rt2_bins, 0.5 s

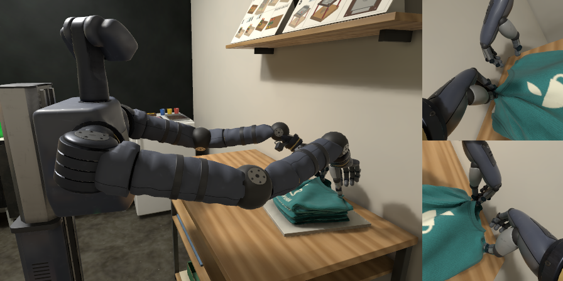R 783 -44 922, 24 0 -97, 69 70 17, 42, tips 15 18 125, 21 75 126, 4 76 125, -13 75 121, -28 78 109. L 780 69 911, 30 -10 -95, -72 63 -30, 0, tips 15 -45 125, 22 -55 127, 5 -44 124, -13 -47 122, -28 -49 109. Base. Camera 204 -758 1300, 19 95 -26, 98 -20 -1

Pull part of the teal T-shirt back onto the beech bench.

0 131 140 124 131 132 117 142 128 128 128 128 128 128 128 128 128 128 128 128 128 128 128 129 129 128 118 132 142 255 128 128 128 128 128 128 128 128 128 128 128 128 128 128 128 128 128 128
